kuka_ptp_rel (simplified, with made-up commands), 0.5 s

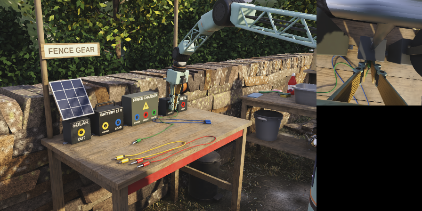R joints 21 74 48 5 49 -23, 1078 -380 69, 17 0 -98, 0 -100 0, 13. Torso joints 242. Base. Camera -51 941 514, 67 -70 -25, -72 -69 1

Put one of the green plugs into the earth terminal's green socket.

PTP_REL {A1 -0.02, A2 0.06, A3 -0.11, A4 -0.09, A5 0.05, A6 -0.20}
GRIP(27.8)
SET_base({forward -0.4, left 0.0, turn_left -0.02})
